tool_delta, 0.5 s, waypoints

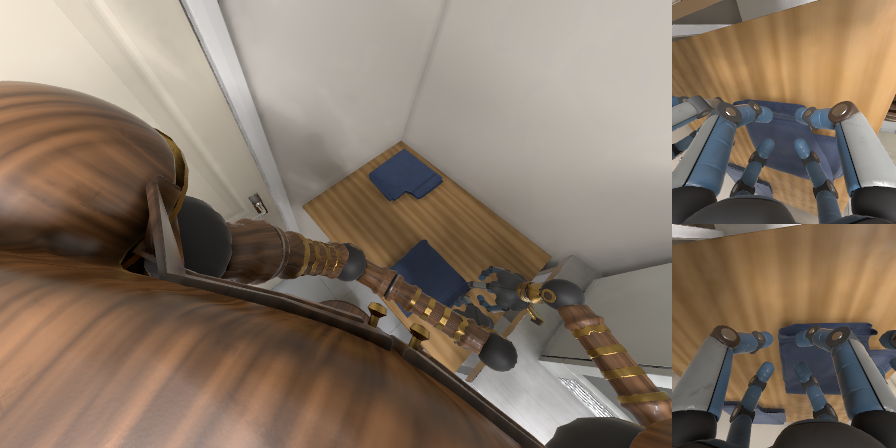R 555 876 163, -9 97 24, -97 -14 19, 51, tips 0 -35 179, 35 0 179, 0 35 179, -36 0 179. L 434 874 68, 19 91 36, -19 40 -90, 51, tips 0 35 179, 35 0 179, 0 -36 179, -36 0 179. Base. Camera 971, 0 90 45, 100 0 0

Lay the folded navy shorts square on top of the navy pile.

R501499500500500500501t500500500i499500500m500499500r500500500 L501500499500500500501t500500500i499500500m500500500r501500500 B503504514
